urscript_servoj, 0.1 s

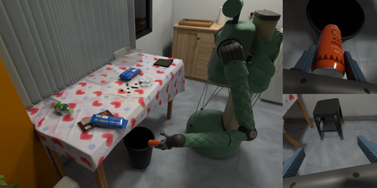R joints -41 11 103 116 -73 98 -53, -6 -777 789, 86 6 -50, 7 -100 0, 110. L joints -25 18 35 110 -115 71 -58, 460 582 422, 62 -35 -71, -49 -87 0, 56. Torso joints 462. Base. Camera 323 1451 1430, 24 -80 -54, -96 -27 -3
servoj([-0.7145, 0.1916, 1.8019, 2.0241, -1.2787, 1.7085, -0.9213]) # right
rq_move(0) # right
servoj([-0.4334, 0.3183, 0.6155, 1.9198, -1.9990, 1.2402, -1.0080]) # left
rq_move(125) # left
set_torso([0.462])
set_base([0.000, 0.000, 0.0000])

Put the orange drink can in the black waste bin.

servoj([-0.7140, 0.1908, 1.8015, 2.0235, -1.2792, 1.7085, -0.9227]) # right
servoj([-0.3843, 0.2946, 0.5374, 1.8776, -2.0839, 1.2023, -0.9999]) # left
rq_move(134) # left
